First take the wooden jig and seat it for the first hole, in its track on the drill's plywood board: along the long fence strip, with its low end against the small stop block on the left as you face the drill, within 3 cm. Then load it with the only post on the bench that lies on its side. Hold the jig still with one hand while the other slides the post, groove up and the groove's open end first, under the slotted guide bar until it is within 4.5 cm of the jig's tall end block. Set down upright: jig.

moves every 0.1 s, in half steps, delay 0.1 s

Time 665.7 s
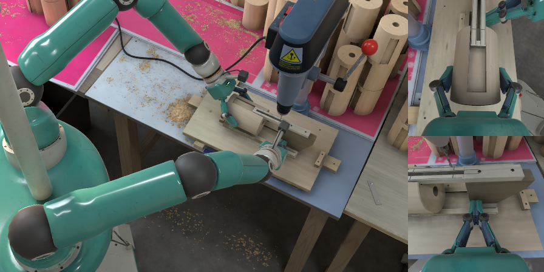C554 R571813472540557572587500452000e507732395 L544809496560572465451499413083e461714512

L537502480498500497500
L533500482
L532500483
L520500490
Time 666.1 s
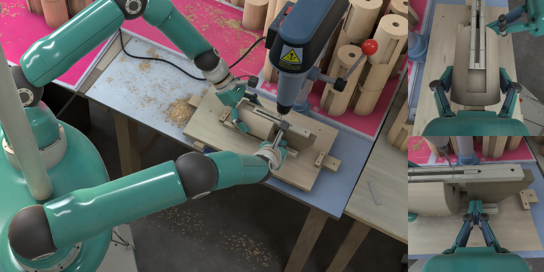C554 R571813472540557572587500452000e507732395 L552810491561570464451498413083e466718509

L508500497
hold
hold
L500498500
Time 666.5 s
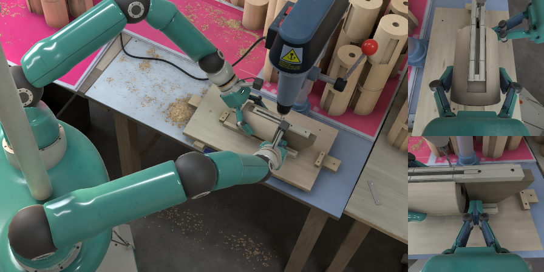C554 R571813472540557572587500452000e507732395 L554810490561570464451498413083e467719508

hold
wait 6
L500498500500500500513
hold
hold
